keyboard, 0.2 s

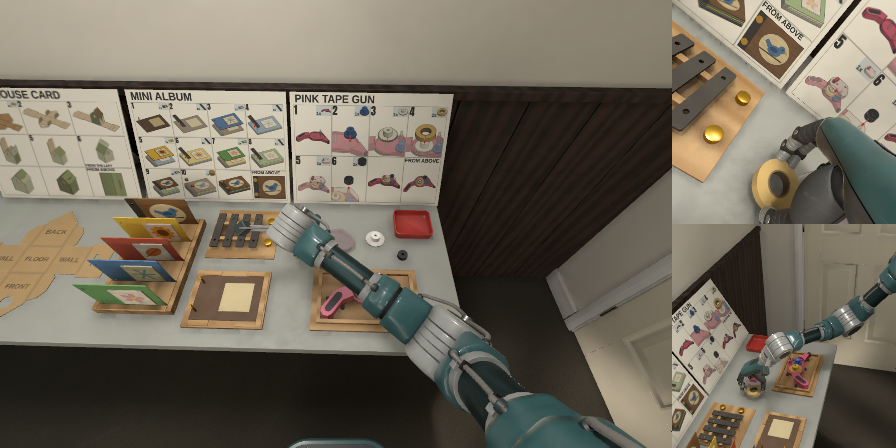R -93 648 444, 0 100 -1, 2 1 100, 47, tips 15 14 125, 24 76 126, 6 77 126, -10 42 56, -22 42 51. Base. Head 0 52. Camera 684, 0 79 61, 100 0 0

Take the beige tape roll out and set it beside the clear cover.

> f10 x15
